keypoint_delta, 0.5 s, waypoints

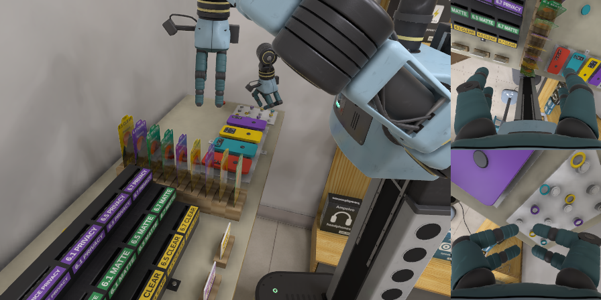R 200 509 1143, 15 99 8, -49 1 87, 17, tips 19 -17 109, 19 17 110, -19 16 109, -19 -16 109. L -15 231 607, 0 100 0, -1 0 100, 112, tips 19 66 131, 19 -66 131, -19 -66 131, -19 66 131. Base. Camera 568, 4 53 85, 100 -7 0

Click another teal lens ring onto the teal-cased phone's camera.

R556539583503500497498500505t500499500i500500500m500500500r500500500 L500500500 B500500500
